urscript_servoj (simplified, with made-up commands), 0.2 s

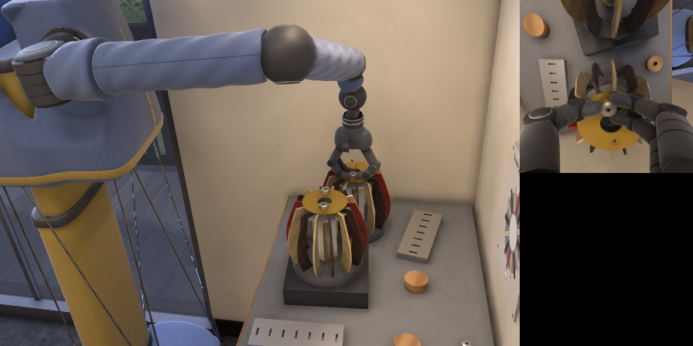R joints 96 9 -114 90 -67 5 10, 760 89 216, 0 0 -100, -94 33 0, 11, tips 0 -18 158, 15 15 159, -15 16 160. Torso joints 890. Base. Camera 779 -1311 1071, -19 84 -51, 98 16 -10
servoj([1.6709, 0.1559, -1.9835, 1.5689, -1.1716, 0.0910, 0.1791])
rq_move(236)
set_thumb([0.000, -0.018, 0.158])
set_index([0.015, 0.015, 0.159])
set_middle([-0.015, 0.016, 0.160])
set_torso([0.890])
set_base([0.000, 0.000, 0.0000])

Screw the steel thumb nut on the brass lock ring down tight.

servoj([1.6412, 0.1746, -1.9266, 1.5682, -1.2259, 0.0617, 0.5874])
rq_move(255)
set_thumb([0.000, -0.006, 0.151])
set_index([0.015, 0.006, 0.154])
set_middle([-0.015, 0.004, 0.154])
set_torso([0.886])
set_base([0.000, 0.000, 0.0002])
